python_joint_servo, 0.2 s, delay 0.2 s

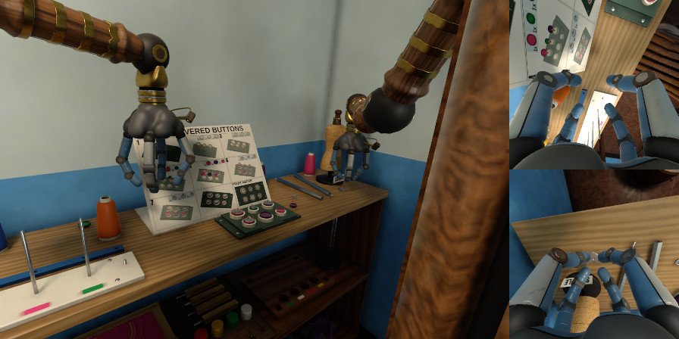R joints 4 27 38 73 -17 -95 -87, 635 -542 70, -1 0 -100, 68 73 -1, 28, tips 0 -24 179, 24 0 179, 0 24 179, -24 0 178. L joints 55 65 -112 112 -122 81 -44, 552 197 171, 0 0 -100, -32 -95 0, 70, tips 0 45 179, 45 0 179, 0 -45 179, -45 0 179. Torso joints 617. Base. Camera -100 281 392, 84 -45 -29, -46 -89 4
right.servo_j([0.069, 0.471, 0.668, 1.276, -0.288, -1.658, -1.523])
right.gripper.move(0.028)
right.move_thumb(0.000, -0.024, 0.179)
right.move_index(0.024, 0.000, 0.179)
right.move_middle(0.000, 0.024, 0.179)
right.move_ring(-0.024, 0.000, 0.178)
left.servo_j([0.961, 1.138, -1.955, 1.954, -2.122, 1.408, -0.774])
left.gripper.move(0.070)
left.move_thumb(0.000, 0.045, 0.179)
left.move_index(0.045, 0.000, 0.179)
left.move_middle(0.000, -0.045, 0.179)
left.move_ring(-0.045, 0.000, 0.179)
torso.move(0.617)
base.move(0.000, 0.000, 0.000)

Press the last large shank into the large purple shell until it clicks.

right.servo_j([0.104, 0.508, 0.655, 1.134, -0.301, -1.549, -1.505])
right.move_index(0.023, 0.000, 0.179)
left.servo_j([0.961, 1.138, -1.955, 1.956, -2.123, 1.409, -0.773])
left.move_thumb(0.000, 0.044, 0.179)
